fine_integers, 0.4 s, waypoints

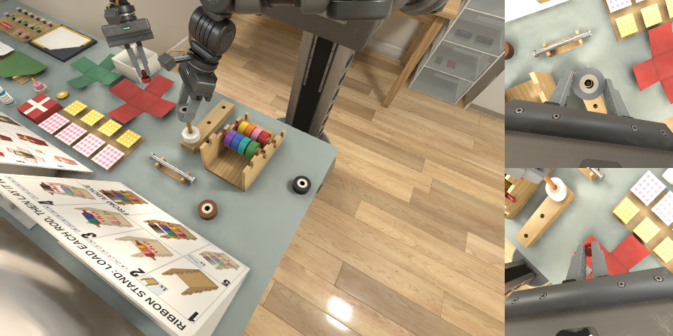R 582 -276 982, 23 39 -89, 87 -50 0, 10. L 609 -96 966, 39 -22 -89, -50 -87 0, 48. Camera 903 304 1437, -45 -29 -84, -58 81 3
58169,-27557,98213,-24632,-14235,-5902,1038,60942,-9648,96577,28474,-7594,6804,4760

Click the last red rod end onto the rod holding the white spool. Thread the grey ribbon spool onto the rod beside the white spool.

58160,-27529,98233,-24631,-14209,-5872,0,60935,-9642,91426,28456,-7740,6777,3776
